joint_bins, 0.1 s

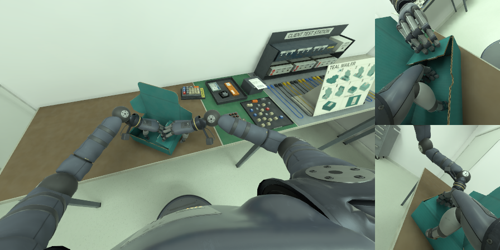R joints 30 42 -53 108 91 -42 -49, 432 -29 882, 7 42 -90, 15 89 43, 79, tips 15 0 125, 21 94 126, 4 94 125, -12 95 121, -28 94 108. L joints 42 24 -50 79 77 -75 -62, 513 62 819, 1 0 -100, 11 99 0, 68, tips 16 -6 125, 21 -89 125, 4 -90 125, -13 -89 121, -28 -91 109. Torso joints 724. Base. Head -15 54. Camera 117 -20 1427, 57 -15 -81, -26 -97 0

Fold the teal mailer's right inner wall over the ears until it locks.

129 129 125 137 102 128 159 208 128 128 128 128 128 128 127 129 128 128 128 128 128 128 128 128 128 128 128 128 128 128 210 127 129 127 128 128 128 128 128 128 128 128 128 128 128 128 128 128 128 128 128 128
